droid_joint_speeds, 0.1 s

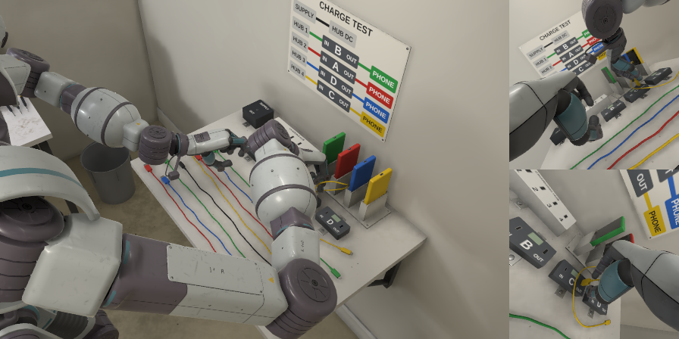R joints 66 29 -73 95 15 -90 55, 729 -102 870, 0 -38 -93, 100 -1 0, 8, tips 24 40 152, 23 82 155, 9 54 86. L joints 48 54 -75 122 -26 -51 87, 609 109 901, 55 -15 -82, -79 22 -57, 13, tips 24 -35 133, 26 -82 135, 8 -54 93. Torso joints 543. Base. Camera 73 -696 1882, 41 55 -73, 80 -60 0

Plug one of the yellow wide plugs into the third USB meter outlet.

[0.00, 0.02, 0.00, 0.03, 0.00, 0.00, 0.01, 0.93, 0.000, 0.000, 0.000, 0.000, 0.000, 0.000, 0.000, 0.000, 0.000, 0.00, -0.01, 0.00, 0.02, 0.00, -0.02, -0.02, 0.89, 0.000, 0.000, 0.000, 0.000, 0.000, 0.000, 0.000, 0.000, 0.000, 0.000, 0.000, 0.000, 0.00]
